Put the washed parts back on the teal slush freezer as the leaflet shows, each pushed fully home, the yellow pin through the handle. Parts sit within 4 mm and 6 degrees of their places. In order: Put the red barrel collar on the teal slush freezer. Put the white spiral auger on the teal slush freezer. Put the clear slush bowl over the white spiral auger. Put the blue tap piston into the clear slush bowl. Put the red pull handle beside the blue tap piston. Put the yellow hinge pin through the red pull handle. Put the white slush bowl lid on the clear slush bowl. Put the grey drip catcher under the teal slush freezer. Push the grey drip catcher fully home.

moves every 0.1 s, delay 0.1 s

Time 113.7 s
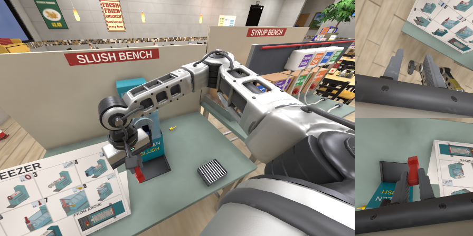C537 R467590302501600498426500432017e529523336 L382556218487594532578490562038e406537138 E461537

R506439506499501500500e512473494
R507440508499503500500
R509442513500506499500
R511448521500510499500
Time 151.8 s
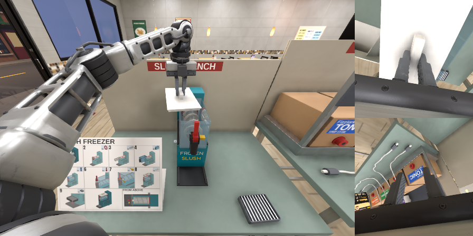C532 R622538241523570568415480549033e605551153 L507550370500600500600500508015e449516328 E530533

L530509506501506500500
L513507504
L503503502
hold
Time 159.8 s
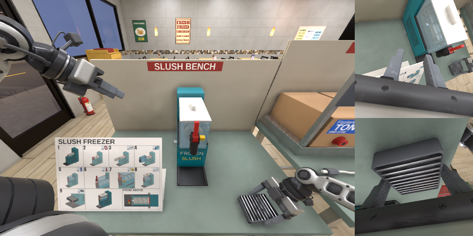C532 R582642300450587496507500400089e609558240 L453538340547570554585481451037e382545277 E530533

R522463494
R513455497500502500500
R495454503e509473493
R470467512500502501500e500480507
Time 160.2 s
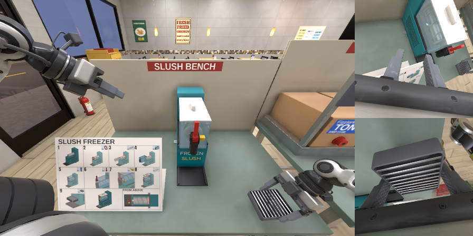C532 R588627299450587497506500400089e615550235 L453538340547570554585481451037e382545277 E530533

R450484518499502501500e491491518
R440497520499502500500e485499525
R440502522e480502530
R441508521500501501500e476505531
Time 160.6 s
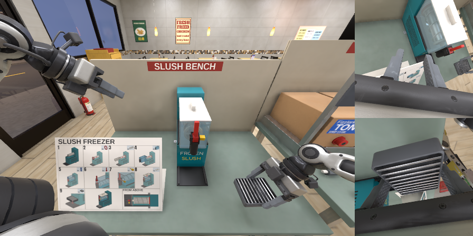C532 R570618305450587498503499400089e612544241 L453538340547570554585481451037e382545277 E530533

R441510521500501501500e471508533
R441514521500502500500e467511532
R442517521e464514529
R445521521501501500500e460517527
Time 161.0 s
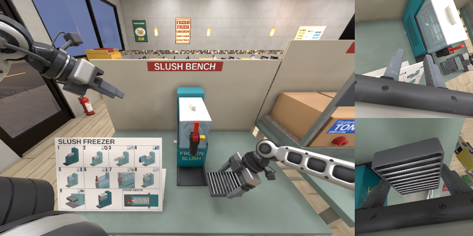C532 R544623315450586499501499400089e600547255 L453538340547570554585481451037e382545277 E530533

R448522520e457518524
R460519515e464517516
R474513510e474512510
R488507505e487505505
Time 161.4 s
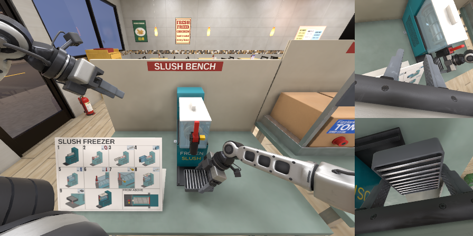C532 R522631323450586499500499400089e582555265 L453538340547570554585481451037e382545277 E530533

hold
hold
hold
R501505504
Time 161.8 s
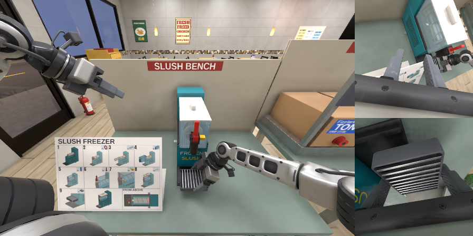C532 R519633324450586500500500400089e579556267 L453538340547570554585481451037e382545277 E530533

R501510507500501500500
R500513507
R500511507
R500510505
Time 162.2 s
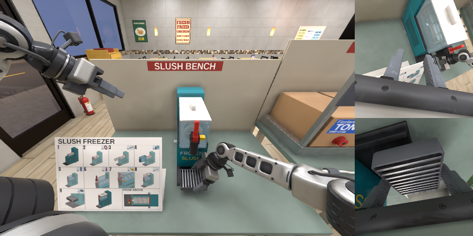C532 R519637326450586500499500400089e576559267 L453538340547570554585481451037e382545277 E530533

R500508504
R500507502
R500505501
R500503500
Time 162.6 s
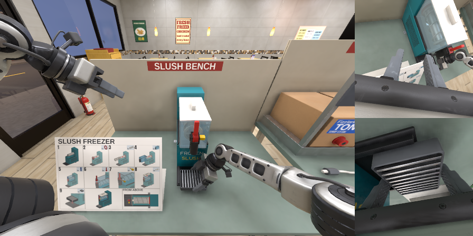C532 R519640328450586500499500400089e572562267 L453538340547570554585481451037e382545277 E530533

hold
hold
R500500500500500500513
hold
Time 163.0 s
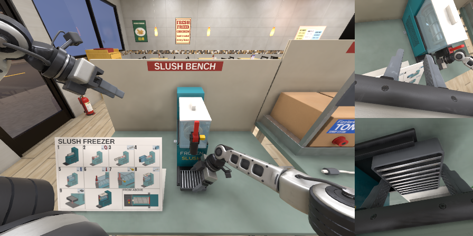C532 R519641328450586500499500400089e571563267 L453538340547570554585481451037e382545277 E530533

hold
hold
R500496500
R500489500
R501484500
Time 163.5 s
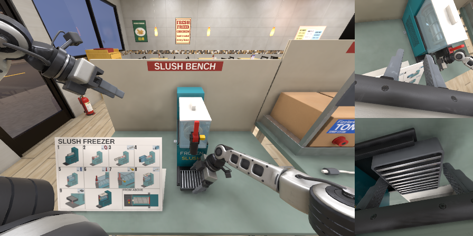C532 R519641328450586500499500400102e571563267 L453538340547570554585481451037e382545277 E530533

R500483500
R500486499
R499492497
R499496491500500500460e510492498
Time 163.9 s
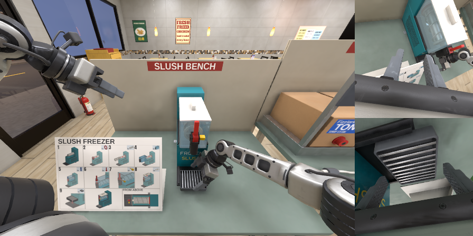C532 R519634328450587500499500400102e575558267 L453538340547570554585481451037e382545277 E530533

R499499481500500500460e517490496
R498500473500500500460
R497501469500500500460
R498501473500500501460
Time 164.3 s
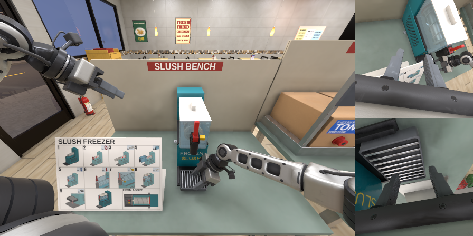C532 R519633321450587501499500400054e582555266 L453538340547570554585481451037e382545277 E530533

R498504479499500501484
R499508485
R499511491
R500513497
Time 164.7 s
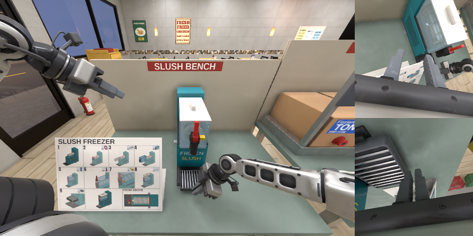C532 R518635311449586500499500400006e588554263 L453538340547570554585481451037e382545277 E530533

R500513502e494506502
R500510507e492505503
R500505511
R499502514
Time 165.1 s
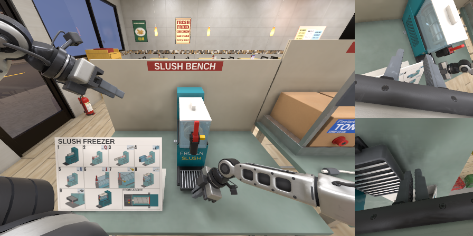C532 R518640312449586500499500400006e586557263 L453538340547570554585481451037e382545277 E530533

R500500517
R500500517
R500500516
R500500514
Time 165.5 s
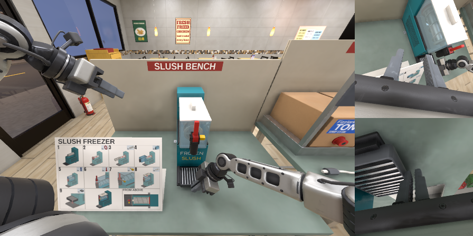C532 R518641318449586500499499400006e581560265 L453538340547570554585481451037e382545277 E530533

R500500511
R500500507
hold
hold
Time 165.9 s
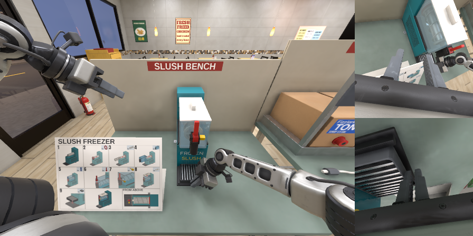C532 R518641323449586500499499400006e576561266 L453538340547570554585481451037e382545277 E530533

hold
R500500497
R500499491
R500495482
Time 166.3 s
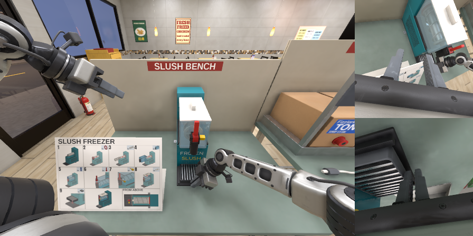C532 R518641322449586500499499400006e577561266 L453538340547570554585481451037e382545277 E530533

R501490476e523484494
R500480473e525476494
R503472473501500500504e527469493
R519468475506501500500
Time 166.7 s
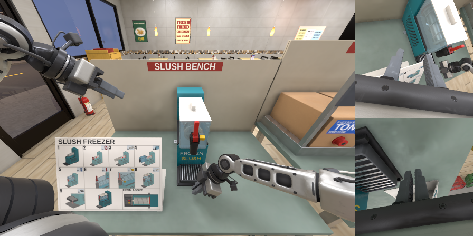C532 R518634312449586501499500400006e586555263 L453538340547570554585481451037e382545277 E530533

R536467479511502501505
R543464486519503501500
R541462491524504501504
R531465495524505500500
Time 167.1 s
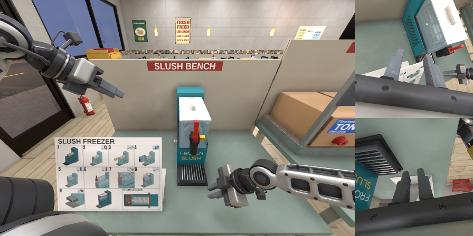C532 R533619304450584522495522403019e604539252 L453538340547570554585481451037e382545277 E530533

R522471497521504500500e523485465
R517473500521503500503e526516457
R517471503524505499500e526540447 Le500500500
R518469506527507498504e518545448
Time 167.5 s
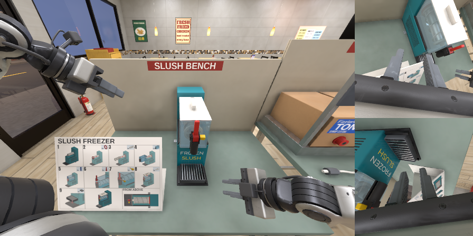C532 R542606303452571551489553416022e616534234 L453538340547570554585480451037e382545277 E530533

R516469509528508496500
R512470512528509495503
R507471514528510495500
R503473515528510494503
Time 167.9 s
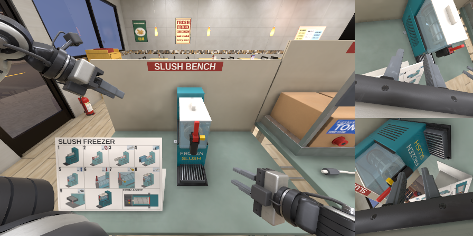C532 R548593307463546581485582446029e621552215 L453538340547570554585481451037e382545277 E530533

R498476516528511494500
R493479519527512494500
R486483522527513494500
R478487525526514493500e457552524
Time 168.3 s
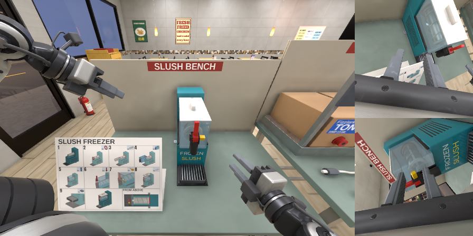C532 R547582314480512597487598485032e614572213 L453538340547570554585481451037e382545277 E530533

R468495529524514493500e446549532
R462501529520512495500e442541533
R467505521512508497500e454526525
R477506513505503498500
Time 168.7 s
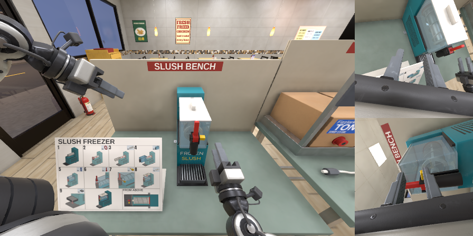C532 R533580325498482598495598518032e593592224 L453538340547570554585481451037e382545277 E530533

R489504506
R496502502500500500500
hold
hold
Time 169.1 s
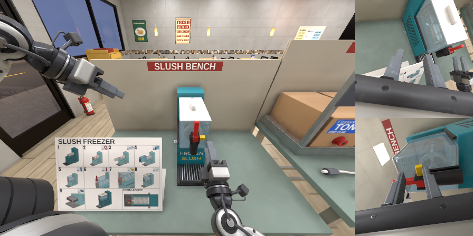C532 R529582328499479598497598521032e586595229 L453538340547570554585481451037e382545277 E530533

R500500504497500500500
R499501508494501500500
R496501513490501500500
R495502516486501501500
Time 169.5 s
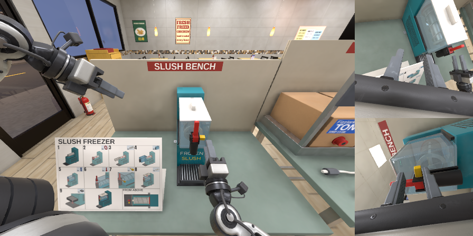C532 R529582330500485599497599515032e585595230 L453538340547570554585481451037e382545277 E530533

R495501517488500501500
R496500515493500500500
R498500513
R498500511499500500500
